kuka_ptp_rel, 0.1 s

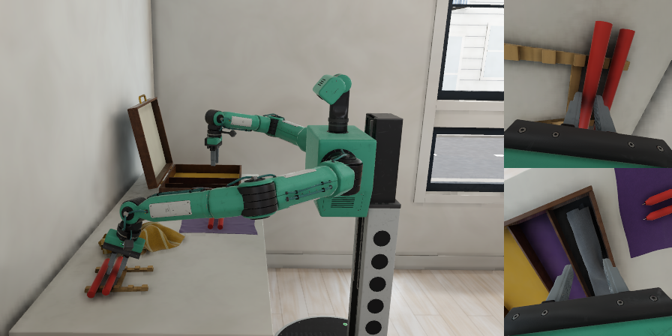R joints 95 66 -83 106 -85 100 -129, 544 -383 176, 1 0 -100, 17 99 0, 48. L joints 93 46 -106 65 90 -59 -65, 792 427 33, 35 0 -94, 94 6 35, 20. Torso joints 576. Base. Camera 405 1667 686, -2 -97 -25, -100 1 2

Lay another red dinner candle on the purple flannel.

L: PTP_REL {A1 1.11, A2 0.29, A3 0.41, A4 0.91, A5 0.07, A6 -1.97, A7 0.35}
L: GRIP(18.4)
